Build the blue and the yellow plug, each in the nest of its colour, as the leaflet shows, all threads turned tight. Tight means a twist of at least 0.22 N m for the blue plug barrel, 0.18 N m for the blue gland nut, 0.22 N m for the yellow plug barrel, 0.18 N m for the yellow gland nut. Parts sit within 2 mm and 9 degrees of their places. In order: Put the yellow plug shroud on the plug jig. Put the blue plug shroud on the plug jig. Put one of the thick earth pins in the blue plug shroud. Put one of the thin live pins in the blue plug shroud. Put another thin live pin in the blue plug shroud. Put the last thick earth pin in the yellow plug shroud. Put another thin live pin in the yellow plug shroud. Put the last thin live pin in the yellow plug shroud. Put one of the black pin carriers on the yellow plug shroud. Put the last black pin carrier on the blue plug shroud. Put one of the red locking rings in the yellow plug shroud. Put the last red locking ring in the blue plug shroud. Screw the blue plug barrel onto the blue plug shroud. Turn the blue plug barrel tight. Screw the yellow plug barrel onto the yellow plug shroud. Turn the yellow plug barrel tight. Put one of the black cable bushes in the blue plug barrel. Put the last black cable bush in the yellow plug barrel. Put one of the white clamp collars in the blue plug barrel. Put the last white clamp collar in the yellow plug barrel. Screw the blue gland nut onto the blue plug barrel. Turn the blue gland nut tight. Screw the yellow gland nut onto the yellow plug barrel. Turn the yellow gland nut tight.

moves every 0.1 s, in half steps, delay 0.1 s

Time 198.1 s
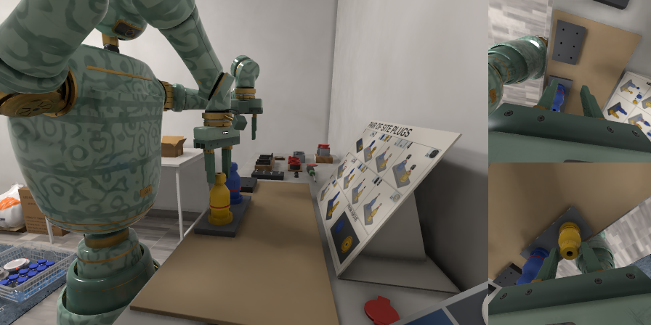C513 R486545394500600501448501415043e463455333 L503528452500600500598500482043e492495521

R498500499498382499500
R498500499500380500500
R500500500500380500500
R500500500500382500500
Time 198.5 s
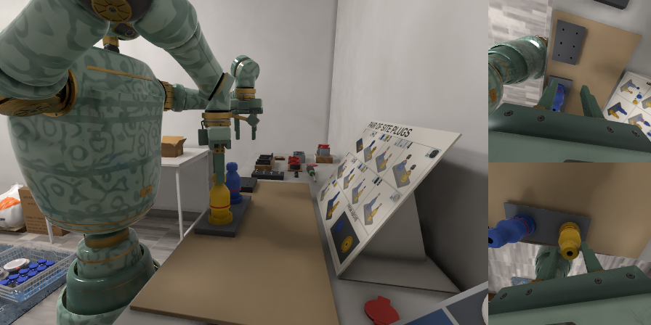C513 R486544393500600501533501406043e465464328 L503528452500600500598500482043e492495521

R499500502500384500500
R497500501500382500500
R498500499500382500500
R500500500500382500500
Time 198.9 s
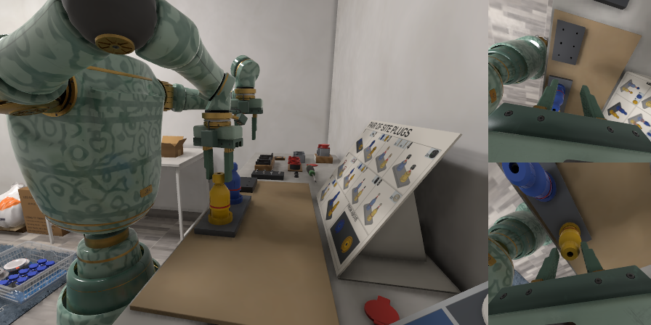C513 R486544393500600501594500465043e466474325 L503528452500600500598500482043e492495521

R500500500498382499500
R500500500498380499500
R498500499500382500500e502546497
R498500499500382500500
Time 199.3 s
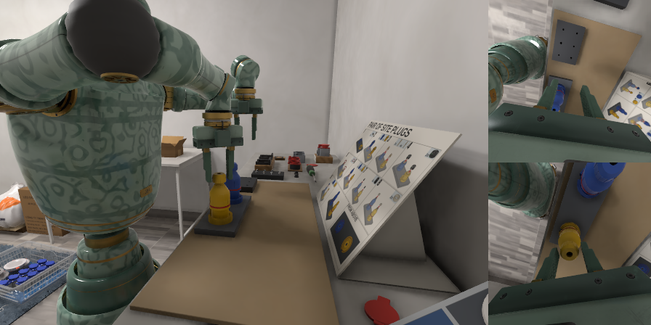C513 R487544393500600500586500551043e467482324 L503528452500600500598500482043e492495521

R498500499500382500500
R499498502500382500500
R499500502500382500500
R499500502500380500500
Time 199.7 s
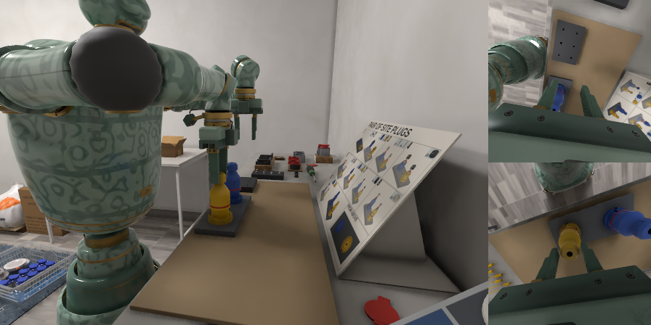C513 R487544393500600500515500599043e467491323 L503528452500600500598500482043e492495521

R498500499500382500500e497546505
R498500499500382500500
R499500502500390500460
R499500502500432500460
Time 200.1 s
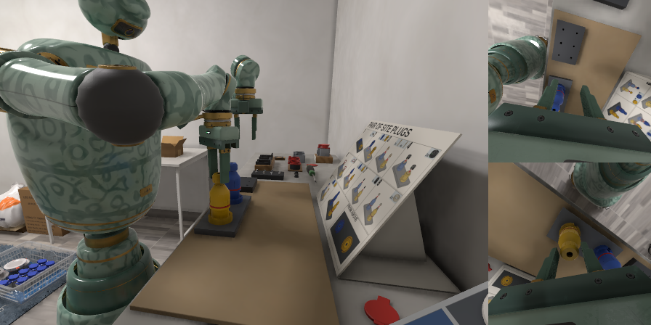C513 R486544393500600500433499575038e466500324 L503528452500600500598500482043e492495521

R500500500501474498490
R498500499501496498490
R498500499500510500490
R500500500500550500500
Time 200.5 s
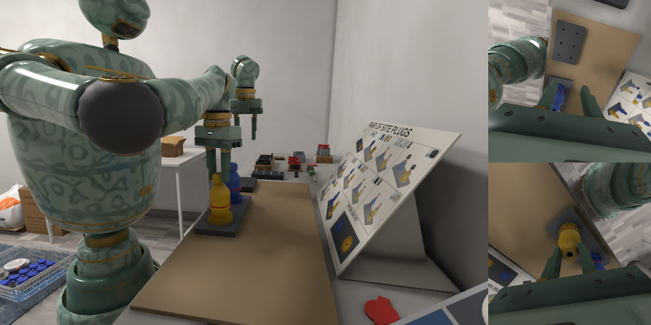C513 R486544393500600501420499560032e466503325 L503528452500600500598500482043e492495521

R500500500500594500500
R499500502500616500500e503464495
R499500502500620500500
R500500500500618500500
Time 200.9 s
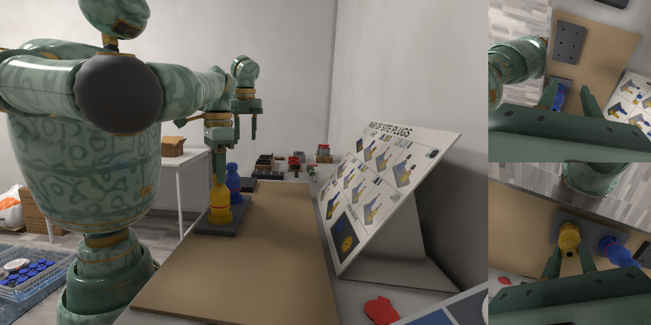C513 R486545393500600501476499597032e466497324 L503528452500600500598500482043e492495521

R500500500500618500500
R498500499500618500500
R498500499500618500500e500466500
R500500500500620500500
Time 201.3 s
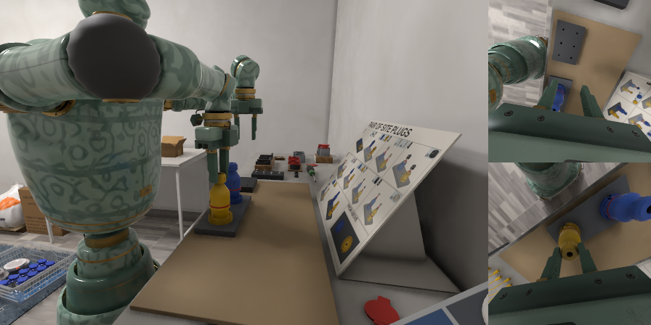C513 R486545393500600501559499580032e467488323 L503528452500600500598500482043e492495521

R500500500500620500500
R500500500500618500500
R498500499500618500500
R498500499500618500500
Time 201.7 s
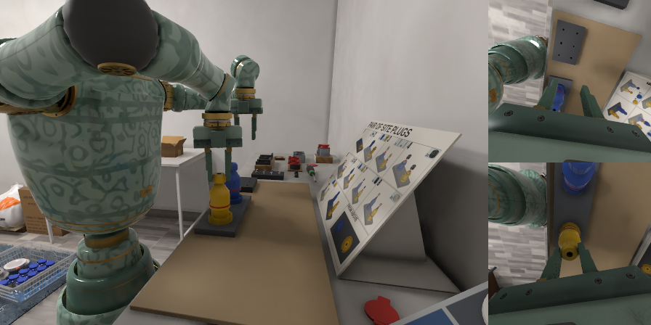C513 R486545393500600501600500504032e466480324 L503528452500600500598500482043e492495521

R500500500500618500500
R500500500500616500500
R498500499500618500500
R498500499500620500500
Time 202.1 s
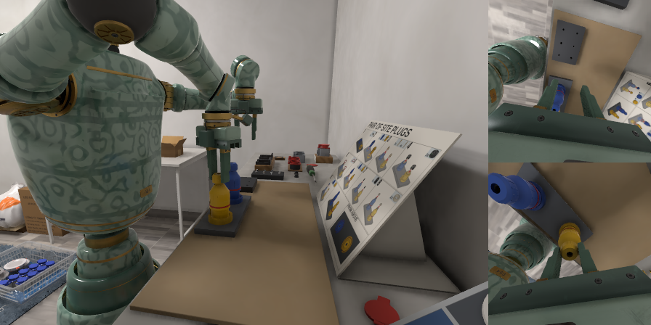C513 R487545393500600500566500425032e466471326 L503528452500600500598500482043e492495521

R499500502500618500500
R499500502500618500500e496464516
R497500501502618501500
R497500501502618501500
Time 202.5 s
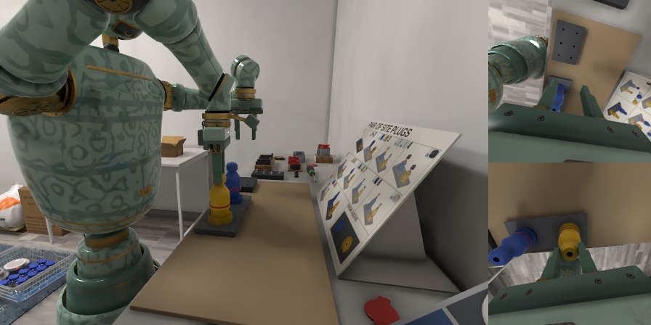C513 R487545393500600500484500401032e465462330 L503528452500600500598500482043e492495521

R499500502500610500500
R500500500500568500500
R500500500500526500500
hold
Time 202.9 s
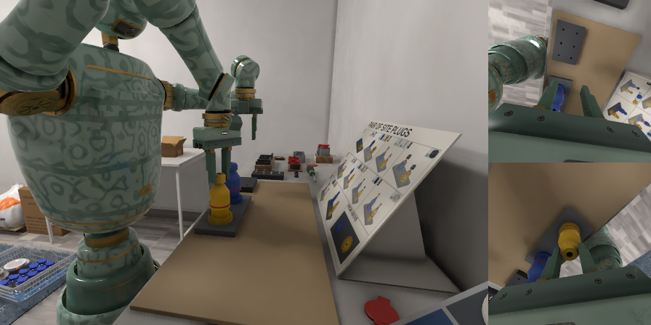C513 R487545393500600500428500430031e463454334 L503528452500600500598500482043e492495521

hold
R498500499501498498511
hold
R500498500500500500500
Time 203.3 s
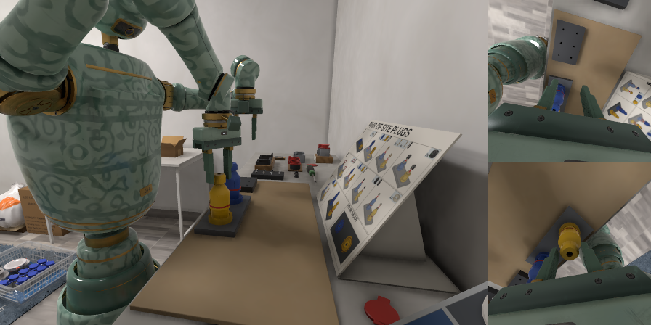C513 R486545393500600501428501431042e463454334 L503528452500600500598500482043e492495521

hold
R499498502500492500500
R497500501500450500500
R498500499500406500500
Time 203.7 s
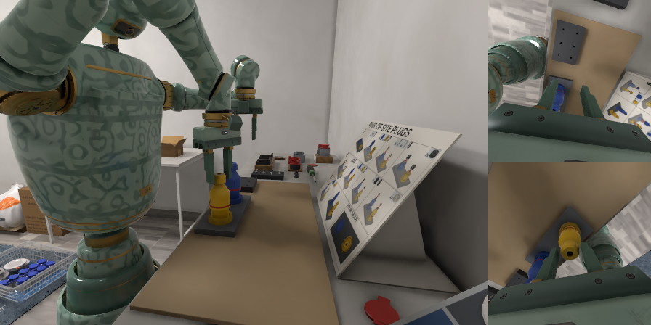C513 R487545394500600501433500426042e463454334 L503528452500600500598500482043e492495521

R500500500500386500500
R500500500498382499500
R500500500500384500500
R498498499500382500500
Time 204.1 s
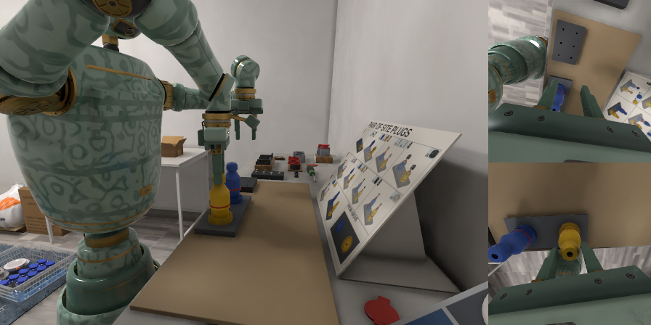C513 R487545393500600500511500401042e465463329 L503528452500600500598500482043e492495521

R498498499500382500500
R499500502500382500500
R499500502500382500500
R500500500500382500500
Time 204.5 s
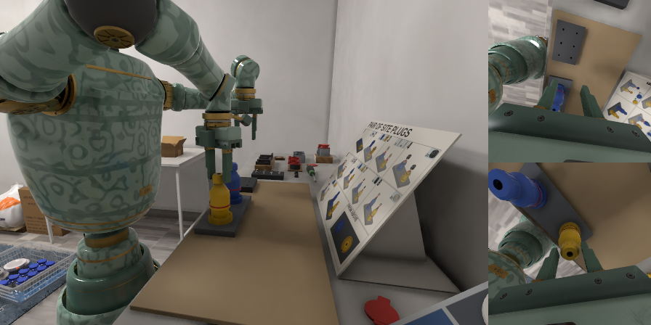C513 R486545394499600501584501446042e466472326 L503528452500600500598500482043e492495521

R498500499500382500500
R498500499501382498500
R498500499501380498500
R500500500498382499500e504544498
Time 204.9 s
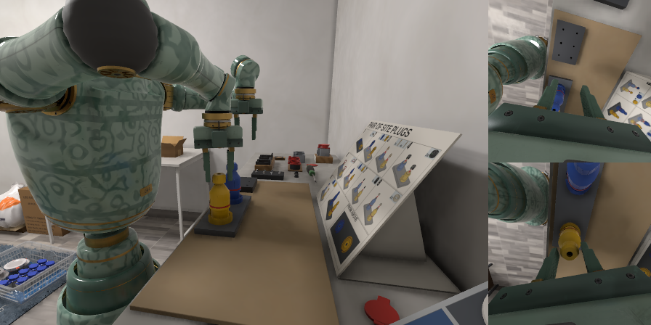C513 R486545393500600501595500531042e466480324 L503528452500600500598500482043e492495521

R499500502498384499500
R499500502500382500500
R498498499500382500500
R498500499500382500500
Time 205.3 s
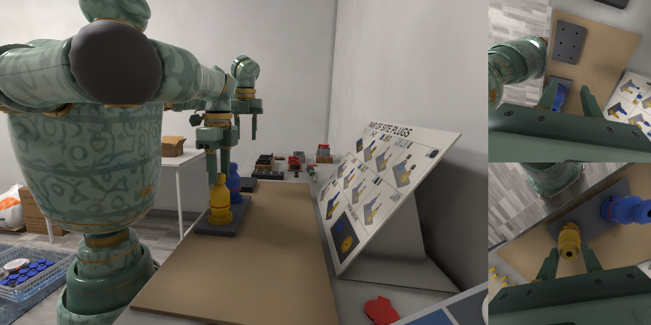C513 R487545393500600501536499593042e467490323 L503528452500600500598500482043e492495521

R499500502500382500500
R499500502500382500500e499546506
R498500499498382499500
R498500499498390499460
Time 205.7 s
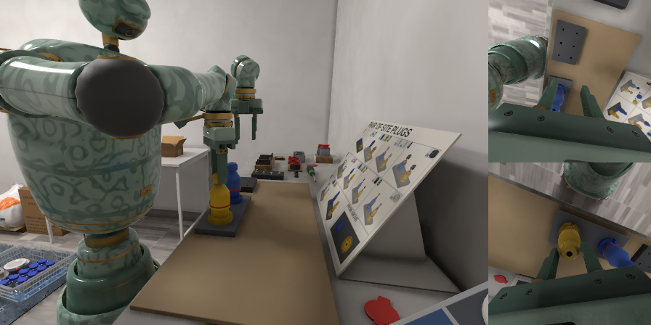C513 R487545393500600501451499587042e467498324 L503528452500600500598500482043e492495521

R499500502500430500460
R499500502500474500468
hold
R500500500501508498500
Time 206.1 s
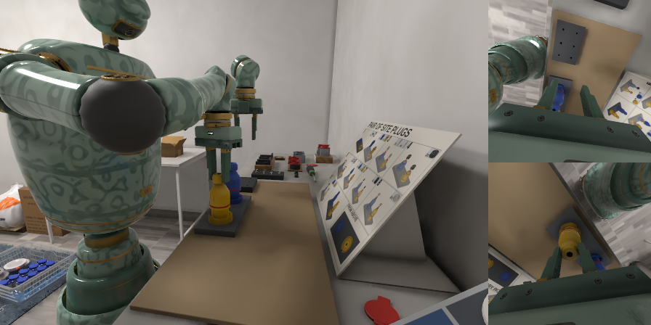C513 R486545393500600500419500559031e466503325 L503528452500600500598500482043e492495521

R500500500503550499500
R500500500502594501500
R499500502500614500500e503466495
R497500501500620500500
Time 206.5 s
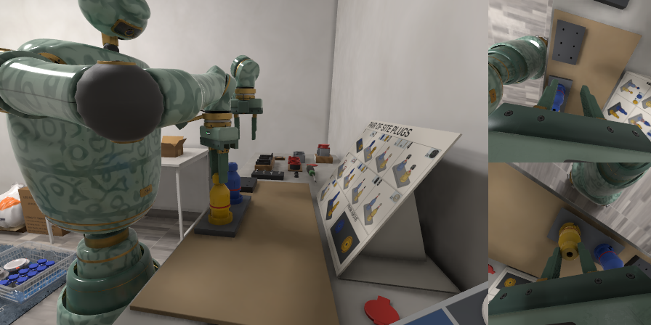C513 R487545393500600500455499589031e466499324 L503528452500600500598500482043e492495521

R498500499500620500500
R500500500500618500500
R500500500500618500500
R500500500500618500500
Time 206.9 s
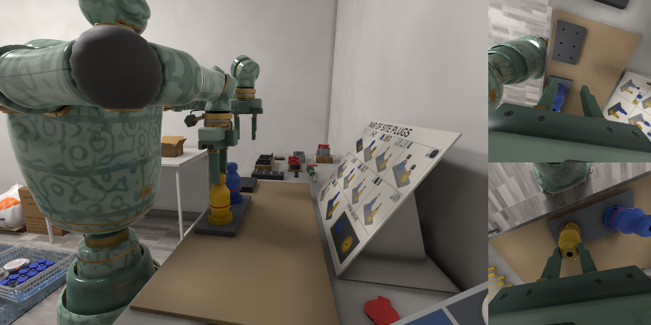C513 R486545393500600500541500591031e467491323 L503528452500600500598500482043e492495521

R498500499501618498500e498468499
R498500499501618498500
R500500500500620500500
R500500500500620500500
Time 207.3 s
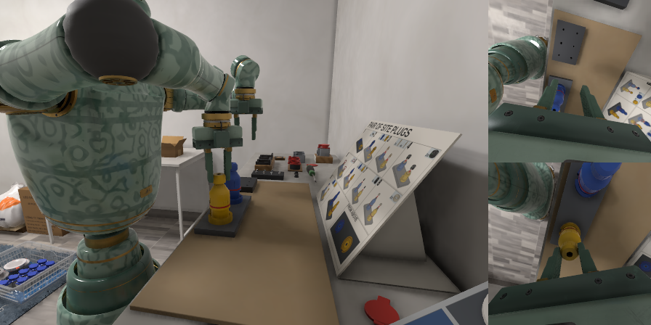C513 R486545393500600501596500527031e467483323 L503528452500600500598500482043e492495521

R499500502500620500500
R498500499500616500500
R498500499500616500500
R498500499500618500500
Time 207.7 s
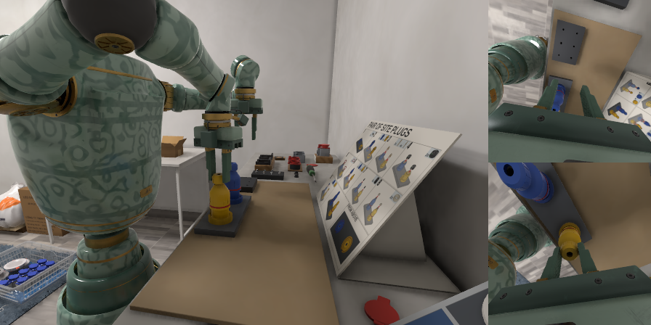C513 R487545393500600501581501442031e466473325 L503528452500600500598500482043e492495521

R497500501500620500500
R497500501499620502500
R499500502499616502500
R498500499500618500500
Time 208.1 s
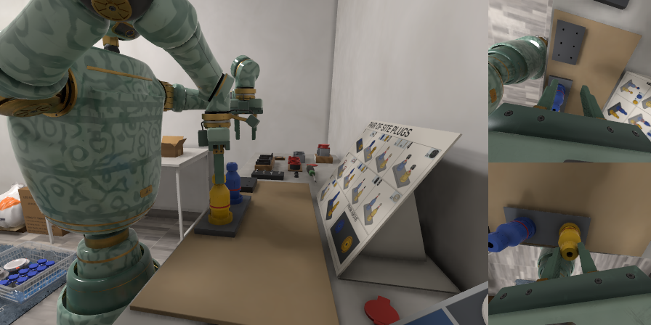C513 R487545393500600501505500400031e465464329 L503528452500600500598500482043e492495521

R497500501500618500500
R497500501502610501500e494468522
R497500501501568503500
hold
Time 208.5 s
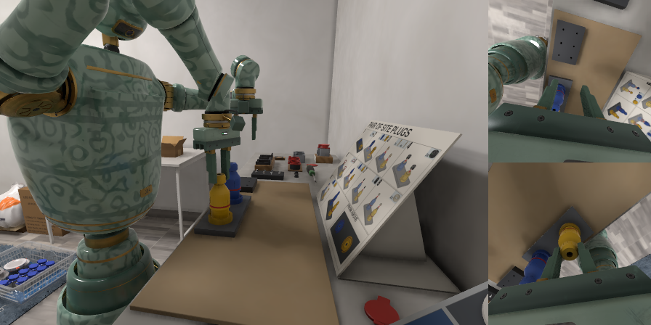C513 R487545393500600501431501428031e463455333 L503528452500600500598500482043e492495521

R497500501500504500500
R497500501500500500500
hold
R500500500499498502512
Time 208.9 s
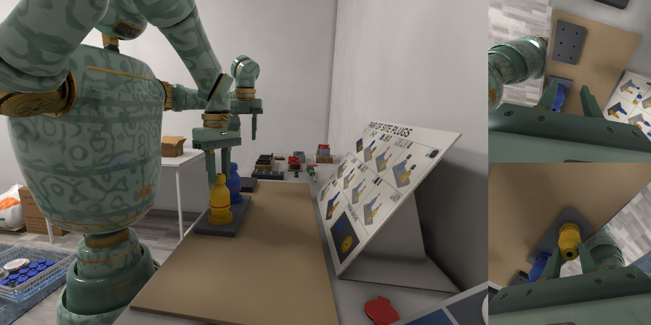C513 R486545393501600500428501431031e463454334 L503528452500600500598500482043e492495521

hold
hold
hold
R497498501500492500500
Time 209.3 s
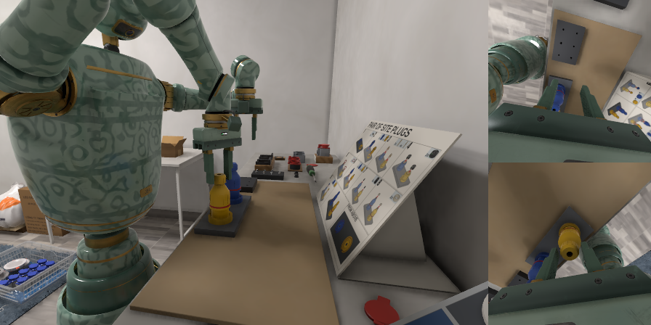C513 R487545393500600500428500430043e463454334 L503528452500600500598500482043e492495521

R497498501500452500500
R498498499500410500500
R500500500500388500500
R500500500500384500500
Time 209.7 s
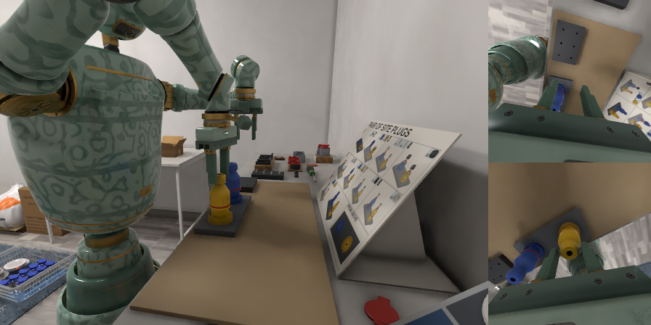C513 R486545393500600500466500406043e464458332 L503528452500600500598500482043e492495521

R500500500500386500500
R500500500500386500500
R498500499500386500500
R498500499500384500500
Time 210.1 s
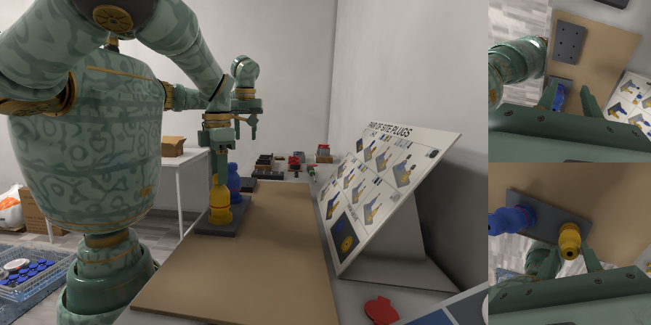C513 R487545393500600501549501413043e465467327 L503528452500600500598500482043e492495521

R500500500500384500500
R499500502500384500500
R497500501498384499500
R498500499498384499500
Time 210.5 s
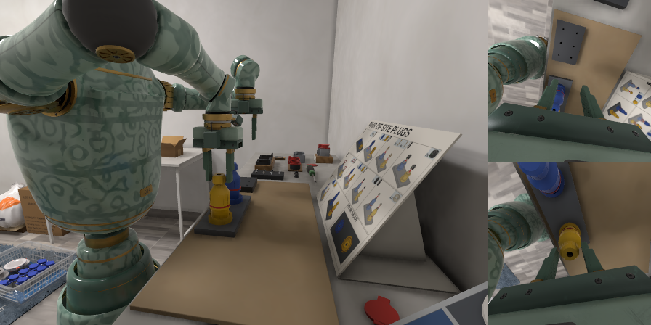C513 R487545393500600501598500482043e466476325 L503528452500600500598500482043e492495521

R500498500500386500500
R500498500500386500500
R500500500500386500500e500546496
R497500501500384500500
